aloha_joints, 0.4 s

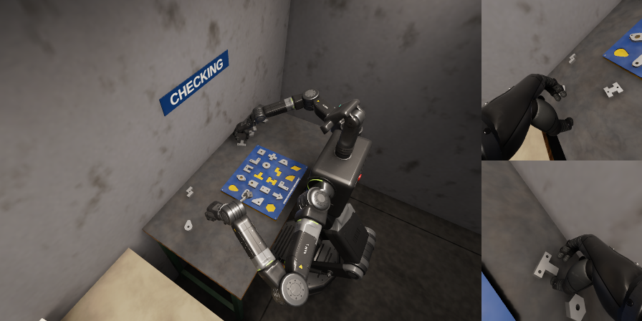R joints 88 38 -104 77 76 -38 24, 613 -181 890, 0 0 -100, 91 42 0, 40, tips 15 19 125, 23 74 126, 7 74 125, -10 40 66, -21 39 60. L joints 115 105 -94 126 89 -72 13, 332 420 1066, 0 0 -100, -98 18 0, 44, tips 15 -17 124, 24 -76 125, 7 -76 125, -10 -40 66, -21 -39 59. Torso joints 311. Base. Camera -47 797 2050, 37 -54 -76, -84 -54 -3
[2.013, 1.827, -1.647, 2.204, 1.546, -1.263, 0.219, 0.45, 0.015, -0.017, 0.124, 0.024, -0.076, 0.125, 0.007, -0.076, 0.125, -0.010, -0.040, 0.066, -0.021, -0.039, 0.059, 1.539, 0.663, -1.817, 1.352, 1.331, -0.669, 0.416, 0.41, 0.015, 0.019, 0.125, 0.023, 0.074, 0.126, 0.007, 0.074, 0.125, -0.010, 0.040, 0.066, -0.021, 0.039, 0.060, 0.311, 0.000, 0.000, 0.000]

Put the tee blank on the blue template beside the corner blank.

[2.013, 1.827, -1.647, 2.203, 1.546, -1.263, 0.219, 0.45, 0.015, -0.017, 0.124, 0.024, -0.076, 0.125, 0.007, -0.076, 0.125, -0.010, -0.040, 0.066, -0.021, -0.039, 0.059, 1.525, 0.659, -1.818, 1.346, 1.322, -0.657, 0.416, 0.42, 0.015, 0.019, 0.125, 0.023, 0.074, 0.126, 0.006, 0.074, 0.125, -0.010, 0.040, 0.066, -0.021, 0.039, 0.060, 0.311, 0.000, 0.000, 0.000]
